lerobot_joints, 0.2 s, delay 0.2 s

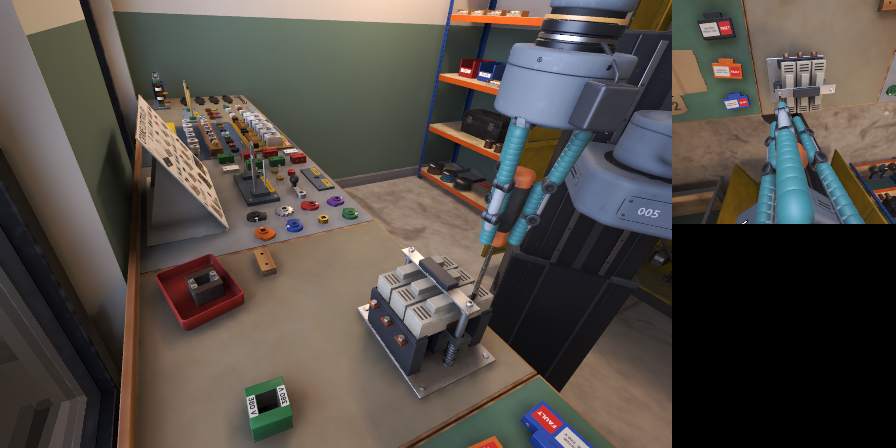R joints -11 75 8 121 -17 58 -78, 335 -230 1129, 0 -3 -100, -2 -100 3, 28. Torso joints 884. Base. Camera 732 -283 1345, -78 -32 -54, -41 91 4
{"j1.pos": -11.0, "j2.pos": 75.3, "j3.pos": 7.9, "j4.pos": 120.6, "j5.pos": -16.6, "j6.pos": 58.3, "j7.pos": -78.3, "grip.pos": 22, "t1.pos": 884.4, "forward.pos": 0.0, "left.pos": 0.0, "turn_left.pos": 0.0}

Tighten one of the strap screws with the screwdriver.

{"j1.pos": -6.0, "j2.pos": 70.7, "j3.pos": 5.9, "j4.pos": 124.0, "j5.pos": -14.2, "j6.pos": 56.7, "j7.pos": -128.1, "grip.pos": 15, "t1.pos": 884.4, "forward.pos": -0.1, "left.pos": 0.0, "turn_left.pos": 0.0}
